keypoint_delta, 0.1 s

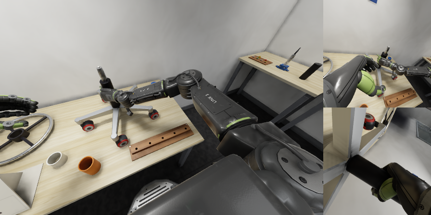R -308 424 518, -25 24 94, -95 11 -28, 10, tips 15 27 122, 21 61 124, 5 45 120, -12 47 119, -28 88 109. L -372 232 186, 75 57 33, 40 -1 -92, 58, tips 15 -10 124, 21 -84 126, 4 -84 125, -12 -84 122, -28 -85 109. Base. Head -25 48. Camera 631, 0 74 67, 100 0 0

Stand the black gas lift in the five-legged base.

R501502499490505496510503502t500524494i499484495m500498499r500500500l500503499 L500499499498501505502500496t500500500m500500500l500500500 B500500500 E500500
